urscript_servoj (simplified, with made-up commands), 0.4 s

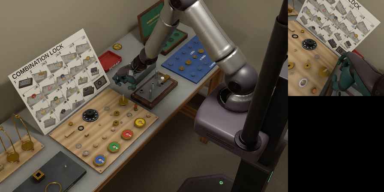R joints -2 47 -1 110 -32 -13 30, 555 51 81, -6 7 -100, 99 11 -5, 21, tips 16 22 106, 17 72 108, 6 44 74, -10 40 66, -22 39 59. Torso joints 792. Base. Camera -231 985 1272, 41 -57 -71, -81 -59 0
servoj([-0.0283, 0.8250, -0.0094, 1.9162, -0.5518, -0.2278, 0.5217])
rq_move(198)
set_thumb([0.016, 0.022, 0.106])
set_index([0.017, 0.072, 0.108])
set_middle([0.006, 0.044, 0.074])
set_ring([-0.010, 0.040, 0.066])
set_little([-0.022, 0.039, 0.059])
set_torso([0.792])
set_base([0.000, 0.000, 0.0000])

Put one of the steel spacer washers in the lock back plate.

servoj([0.2595, 1.0376, 0.4311, 1.7025, -0.9812, -0.0821, 0.4505])
set_thumb([0.017, 0.021, 0.106])
set_index([0.016, 0.073, 0.107])
set_middle([0.006, 0.043, 0.074])
set_little([-0.021, 0.039, 0.059])
